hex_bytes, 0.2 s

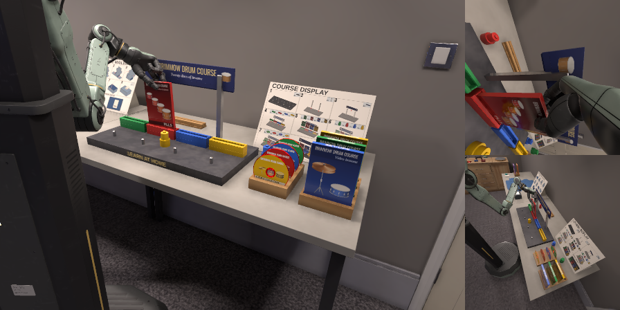R -293 247 1198, 62 71 -32, 46 -1 89, 9, tips 19 40 148, 31 68 150, 8 68 150, -14 51 67. Base. Camera 485, 2 41 91, 100 -4 0

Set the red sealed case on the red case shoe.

8077FF86B7F186C811FFF800800800800800800800800800800800800800800800
